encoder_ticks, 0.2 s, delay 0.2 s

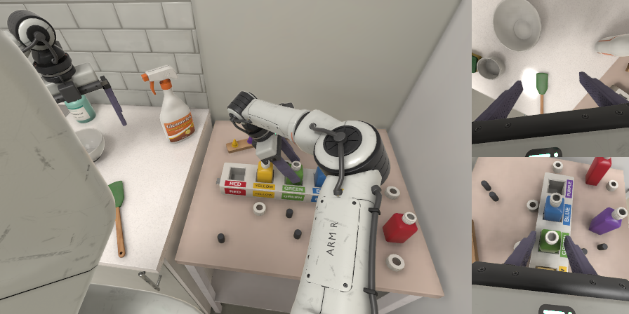R joints 105 16 -123 67 -88 95 -43, 565 -276 950, -1 -56 -83, -100 2 0, 64. L joints 110 38 -92 73 -78 104 -104, 537 261 1098, 0 0 -100, 64 -77 0, 128. Torso joints 369. Base. Camera 98 -192 1538, 64 12 -76, 12 -99 -6
3237,2233,648,2814,1042,3124,1561,64,3297,2481,998,2879,1162,3232,868,128,369,0,0,2048

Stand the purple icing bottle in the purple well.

3336,2362,700,2934,1107,3164,1582,64,3298,2481,998,2880,1162,3232,868,128,369,0,0,2048
